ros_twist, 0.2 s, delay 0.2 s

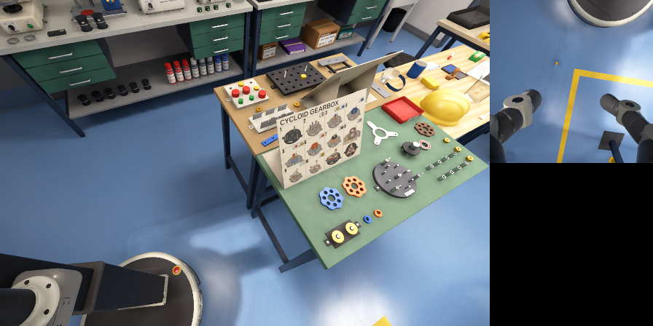R 470 0 999, 0 0 -100, -47 88 0, 71, tips 0 -48 176, 30 125 157, 0 46 179, -30 125 157. Base. Camera -50 490 1588, -53 8 -84, 9 100 4

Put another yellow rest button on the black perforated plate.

twist: {linear: {x: 0.000, y: 0.000, z: 0.000}, angular: {x: 0.00, y: 0.00, z: 0.00}}
gripper: {position: 0.070}
thumb: {thumb_x: 0.000, thumb_y: 0.000, thumb_z: 0.000}
index: {index_x: 0.000, index_y: 0.000, index_z: 0.000}
middle: {middle_x: 0.000, middle_y: 0.000, middle_z: 0.000}
ring: {ring_x: 0.000, ring_y: 0.000, ring_z: 0.000}
cmd_vel: {linear: {x: 0.207, y: 0.000}, angular: {z: 0.00}}
